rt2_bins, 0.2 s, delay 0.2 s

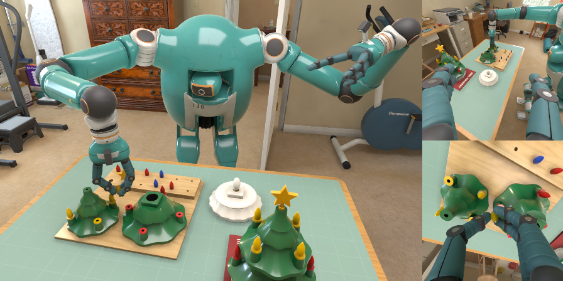R 551 -271 106, 0 1 -100, -20 98 1, 2, tips 0 -10 145, 12 9 147, -12 9 147. L 428 290 365, 19 -89 -40, -98 -19 -4, 126, tips 0 75 145, 12 -74 147, -12 -74 147. Base. Camera 1129 -82 553, -87 8 -48, 8 100 1

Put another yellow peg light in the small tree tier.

0 139 116 131 128 127 128 255 128 128 128 128 128 128 128 128 128 128 128 128 128 128 128 0 128 128 128 128 128 128 128 128 128 128 128 128
